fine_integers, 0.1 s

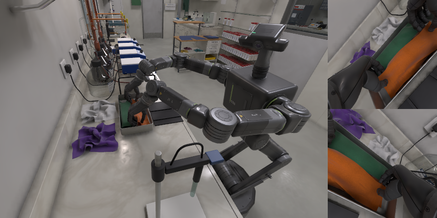R 630 -285 29, -5 0 -100, 100 1 -5, 16, tips 15 31 124, 21 62 125, 4 62 125, -13 63 122, -27 65 109. L 624 -75 29, -6 1 -100, -96 27 6, 16, tips 15 -31 124, 21 -62 126, 4 -62 125, -12 -63 122, -27 -65 109. Base. Camera 675 561 547, -23 -79 -57, -96 26 2
62971,-28464,2914,-21880,-22021,639,1611,1466,3111,12436,2113,6224,12503,430,6218,12532,-1257,6273,12171,-2730,6475,10926,62417,-7511,2945,18763,-24730,-689,1599,1495,-3124,12421,2121,-6208,12552,434,-6238,12492,-1235,-6297,12163,-2745,-6463,10926,0,0,0

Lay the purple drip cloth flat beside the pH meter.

62920,-28416,3459,-21881,-22025,637,2193,1474,2888,12432,2113,6624,12504,430,6618,12532,-1257,6673,12171,-2730,6876,10926,62372,-7470,3514,18766,-24726,-686,2159,1502,-2901,12417,2121,-6608,12552,434,-6538,12492,-1235,-6597,12163,-2745,-6863,10926,-5,-3,1
